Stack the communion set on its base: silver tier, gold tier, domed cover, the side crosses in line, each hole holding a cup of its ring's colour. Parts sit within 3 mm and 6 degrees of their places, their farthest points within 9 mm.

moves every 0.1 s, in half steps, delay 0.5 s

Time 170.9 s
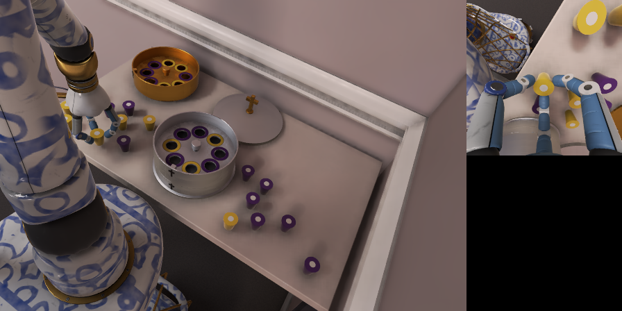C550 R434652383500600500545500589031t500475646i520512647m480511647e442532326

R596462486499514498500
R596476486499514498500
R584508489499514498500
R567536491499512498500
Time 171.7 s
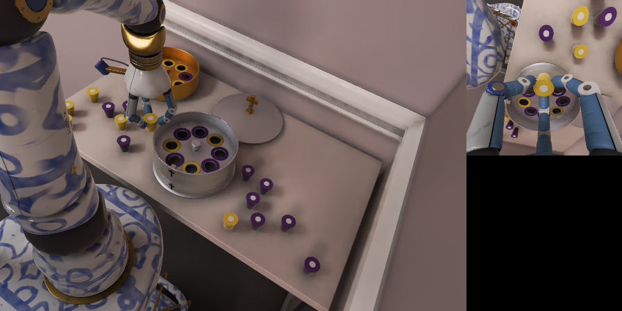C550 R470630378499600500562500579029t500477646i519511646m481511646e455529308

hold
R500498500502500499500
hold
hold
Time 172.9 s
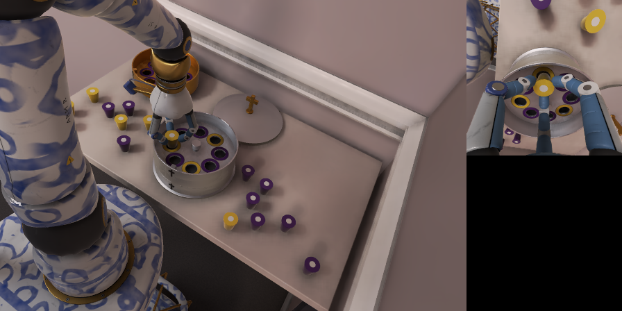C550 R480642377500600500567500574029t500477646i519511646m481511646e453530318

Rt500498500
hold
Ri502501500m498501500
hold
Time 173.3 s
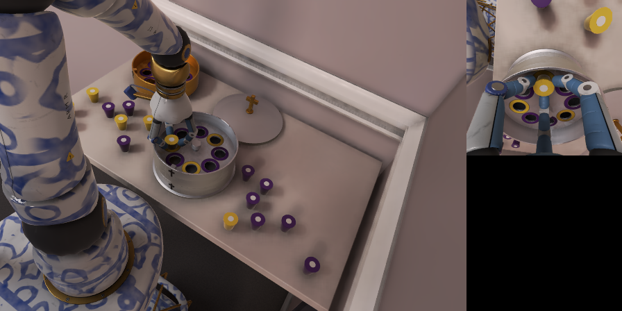C550 R480645377500600500567500574030t500476647i520511647m480511646e452530321

R500496500i502501500
R497476502m499501500
R492454506500502500500
R471450522500504500500
R447460540498506501500t500497500i502501500m498501500
R428484554498506501500
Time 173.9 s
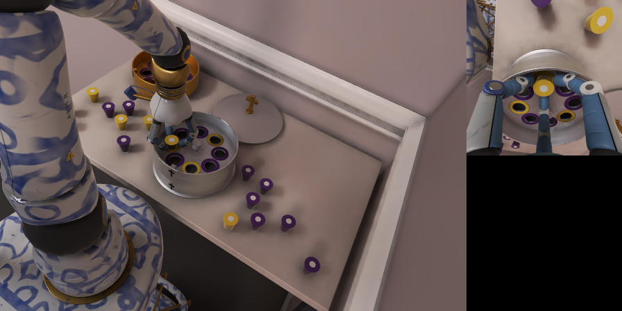C550 R480645377500600500567500574036t500473647i522513647m477513646e452530321

R418504560500506500500i502501500m498501500
R414520563501506502500e461512557
R415528564501508502500
R415532564503508501500
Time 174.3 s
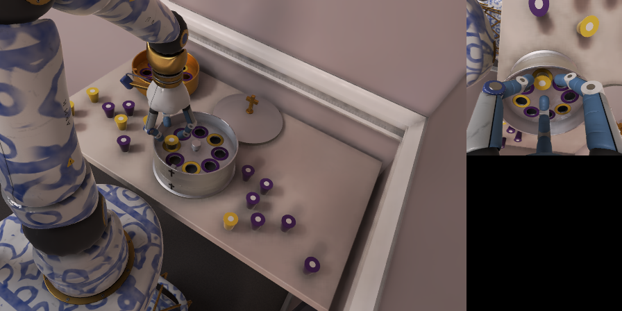C550 R477638379500600500569500573038t500473647i523514647m477513647e453529316

R419534562503506501500
R418536560501506502500
R421538558501506502500
R441536545501506502500
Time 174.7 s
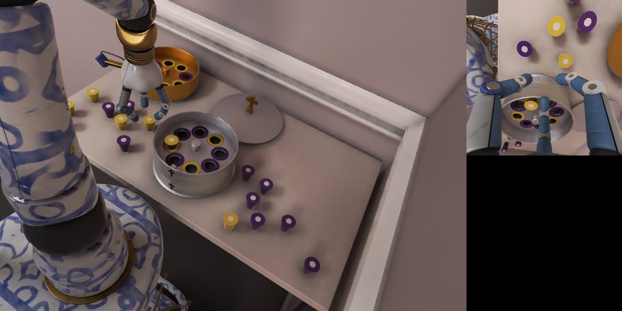C550 R461637391500600499572500569043t500471647i525515647m475515647e448531324

R461530531
R481516515
R493506504
hold
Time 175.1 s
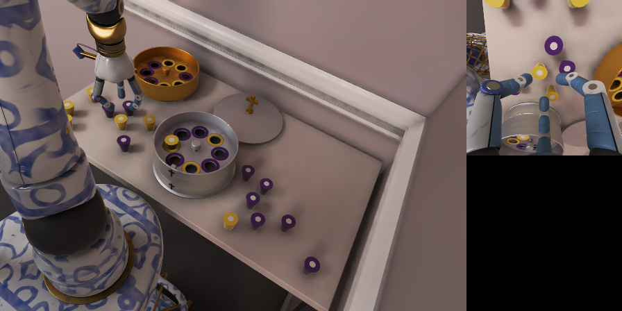C550 R443644404501600499575500566043t500470647i525515647m474515647e437536338

hold
R503512501
R504524499
R502524499
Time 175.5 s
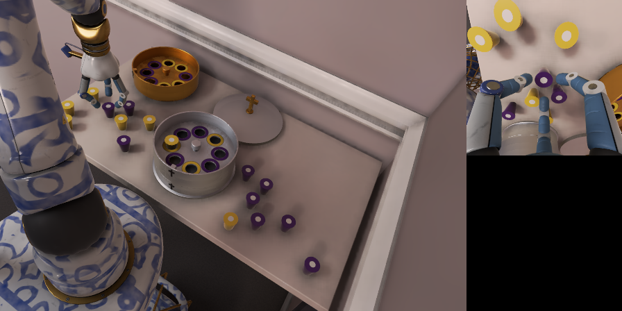C550 R433651411500600499577500564043t500470647i526515647m474515647e432541346

R502518499t500503500i497498500m502499500
R502510499t500505500i495497500m504498500
R500506500t500505500
Rt500505500i495497500m504498500
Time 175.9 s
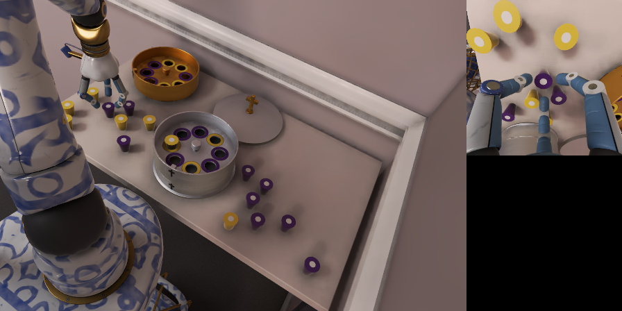C550 R433652412500600500577500564043t500470647i526515647m474515647e432541346

R500500500t500505500i495497500m504497500
Rm504497500
R502494499500502500500t500502499i497498498m502499499
R505476497500506500500t500504498i494496497m504498498
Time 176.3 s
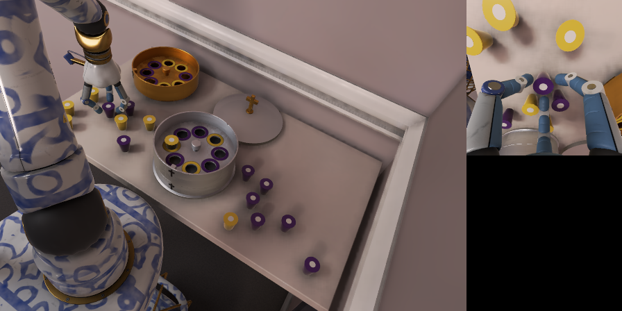C550 R434656411500600500577500564039t500473647i523513647m476514647e431542348

R513458494500510500500
R535442484500516500500
R557436474500524500500i495496498
R573438465500528500500
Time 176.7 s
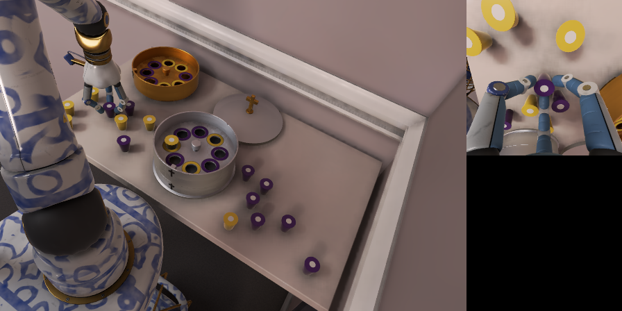C550 R433656411500600500577500564030t500477647i520512648m480512647e431543348

R580446461500528500500t500505498i494496497m505498498
R584454460499528498500i493495497m506497498
R586458459499528498500
R586462459499528498500t500505498
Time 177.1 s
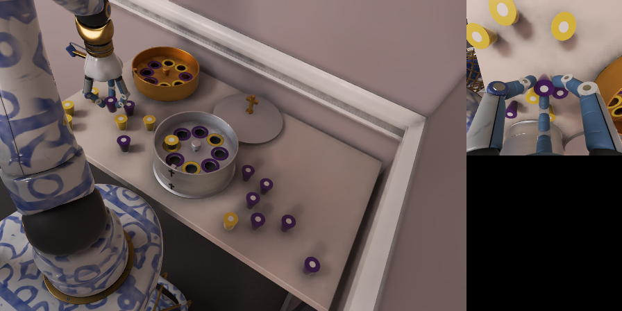C550 R437648410500600500582500558029t500478647i519511647m480511646e434539343

R590468459497530499500
R592480457498528501500
R590494459499528498500
R575518464499526498500
